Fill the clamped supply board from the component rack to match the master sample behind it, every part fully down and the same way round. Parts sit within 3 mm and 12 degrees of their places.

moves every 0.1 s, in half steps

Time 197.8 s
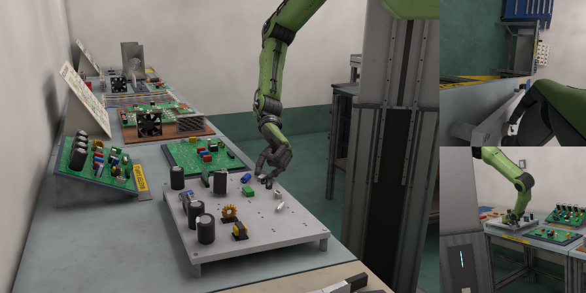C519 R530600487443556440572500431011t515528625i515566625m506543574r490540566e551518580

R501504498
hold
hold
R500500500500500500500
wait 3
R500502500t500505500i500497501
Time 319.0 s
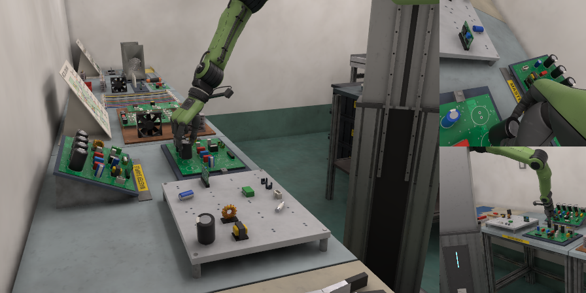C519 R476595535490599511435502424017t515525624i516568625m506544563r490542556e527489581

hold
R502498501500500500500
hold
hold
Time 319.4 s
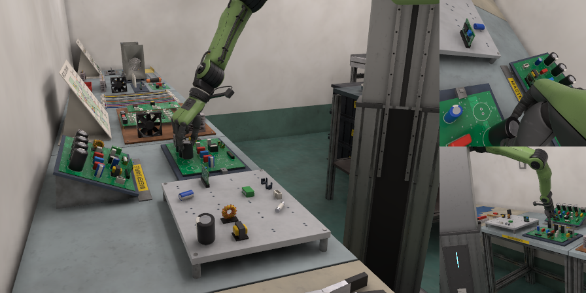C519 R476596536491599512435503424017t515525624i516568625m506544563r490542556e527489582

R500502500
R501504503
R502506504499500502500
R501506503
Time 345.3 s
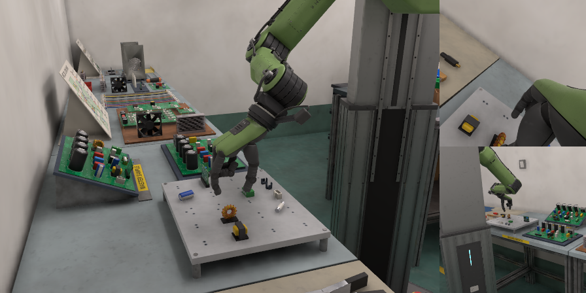C519 R508584433495600499405495469030t515516624i515577625m507543574r490540566e533528516

R498500504
hold
hold
hold
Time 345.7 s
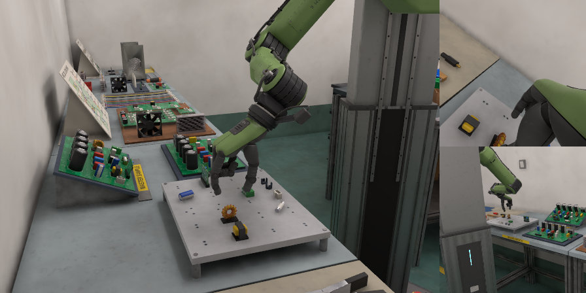C519 R507584433494600499405494469030t515516624i515577625m507543574r490540566e533527516

R500508500
R499516503501502497500
R496526505501502497500
R494532506501502497500
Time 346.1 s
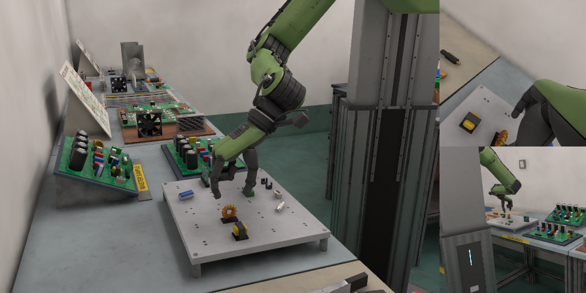C519 R507587434496600499405496470030t515516624i515577625m507543574r490540566e534528516

R496536505502502496500
R498534504502502496500
R497530502501500497500
R496524501501500497500
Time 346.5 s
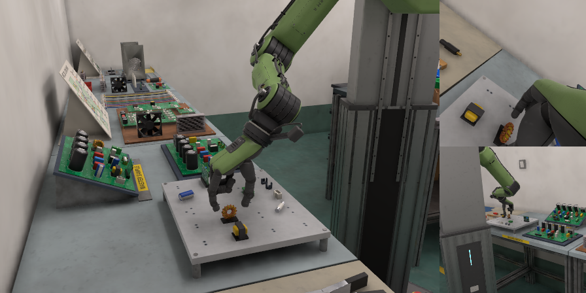C519 R506594435499600500404499470030t515516624i515577625m507543574r490540566e536530515

R497518502
R498512501
R498506501
R500502500500502500500
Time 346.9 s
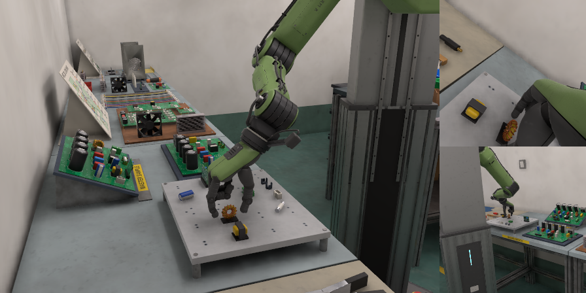C519 R506597435500600501404500471030t515516624i515577625m507543574r490540566e537531515

hold
hold
R501500502t500505500i500495500
hold
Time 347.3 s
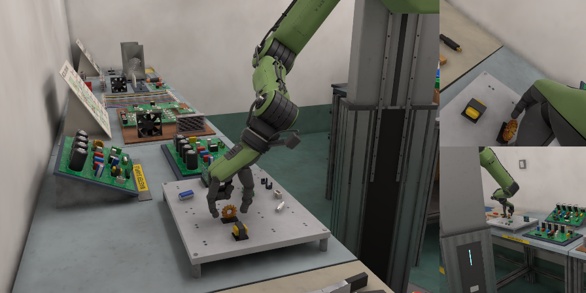C519 R506597435500600501404500471026t515518624i515575625m507543574r490540566e537531515

R501500502t500505500i500495500
R501500502t500504500i500495500
Rt500504500i500495500
Rt500504500i500495500
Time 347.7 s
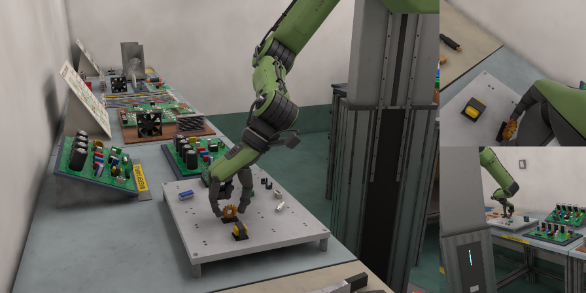C519 R506597435500600501404500471019t515523624i515570626m507543574r490540566e537531515

R500500500t500504500i500499500
Rt500501500
Rt500506498i501492498m500500499
Rt501513497i502484496m500500497r500500497
Rt502519495i503479494
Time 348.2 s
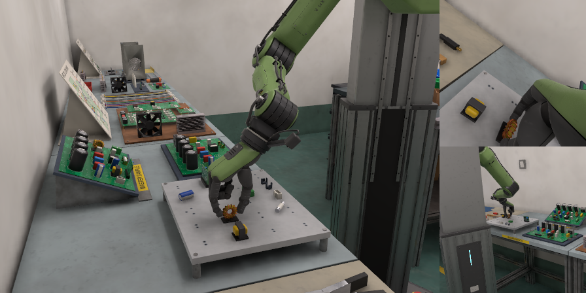C519 R506597435500600501404500471016t515525624i515568625m507543573r490540565e537531515

Rt501519495m500500497r500500497
Rt501520494m500500497r500500497
Rm500500497
Rm500500497r500500497
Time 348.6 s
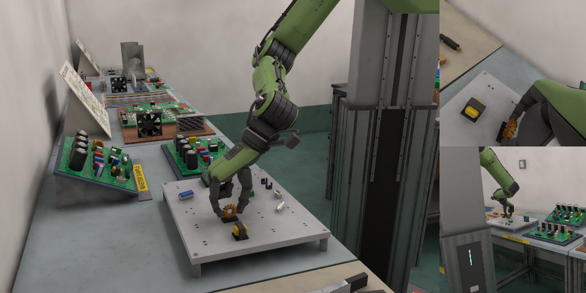C519 R506597435500600501404500471015t515526624i516567625m507543569r490540561e537531515

Rt502519495m500500497r500501497
hold
R502490499501500502500m500500497r500501498
R499478498502500503500
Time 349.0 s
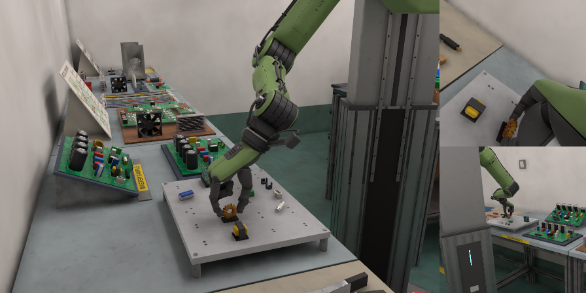C519 R506597435500600501404500471015t515526624i516567625m507543566r490541558e537531515

R487462502501496509500m500501498r500501498
R475452510496492512500
R468460521495490513500
R469474533495488511500t503519495m500501499r500501500
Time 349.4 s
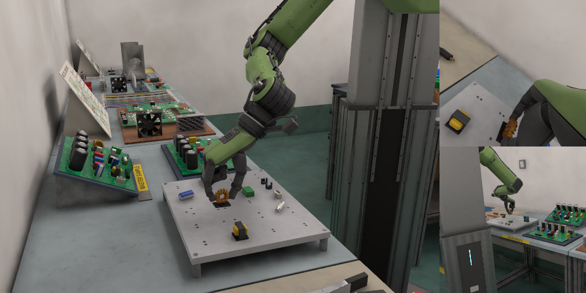C519 R501589437492600499406492467015t515526624i516567625m507544564r490542556e531525519

R471484539497488509500
R473486542498488508500
R475486538500486507500
R476484533500484507500
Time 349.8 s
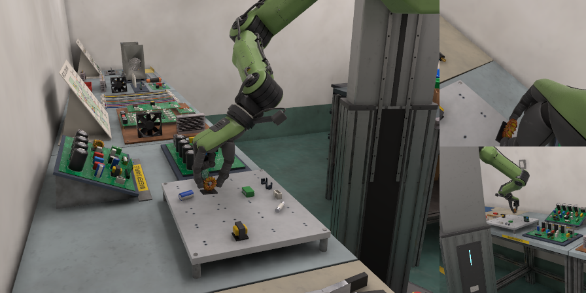C519 R495585445486599496410486459016t516526624i516567625m507545563r490543556e522514527

R482484527502486506500
R487486523503488505500
R492492517504492502500
R496496512503494501500
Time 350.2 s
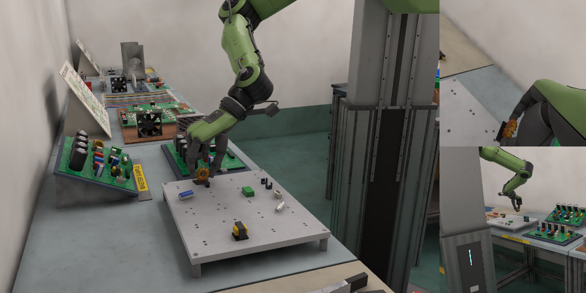C519 R491582450483598497415483450016t516526624i516567625m507545563r490543556e516503530

hold
hold
hold
B500500497
